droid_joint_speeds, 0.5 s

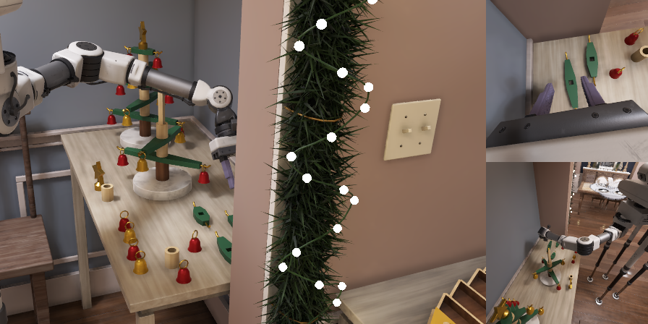R joints -28 93 104 86 51 57 66, 753 -258 143, -19 -57 -80, -95 31 0, 53. Torso joints 672. Base. Camera -274 -1118 800, 70 59 -41, 66 -75 4

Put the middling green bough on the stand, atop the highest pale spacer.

[0.13, -0.16, 0.09, -0.09, 0.09, -0.09, 0.05, 0.52, 0.003, 0.000, 0.000, 0.000]
